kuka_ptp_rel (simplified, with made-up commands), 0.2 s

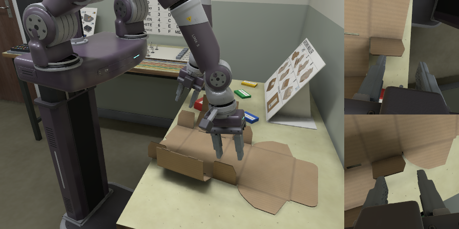R joints -9 50 19 81 -9 16 -72, 560 -116 111, 25 0 -97, 97 0 25, 47. L joints -12 35 28 108 6 25 -85, 325 124 114, -26 1 -97, -97 1 26, 47. Torso joints 796. Base. Camera 659 -697 549, -37 79 -49, 90 43 1

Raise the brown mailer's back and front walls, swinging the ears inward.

R: PTP_REL {A1 -0.20, A2 2.07, A3 -0.06, A4 -1.73, A5 -0.29, A6 -0.23, A7 0.49}
L: PTP_REL {A1 -0.16, A2 1.93, A3 0.66, A4 -1.30, A5 0.43, A6 -1.25, A7 -0.30}
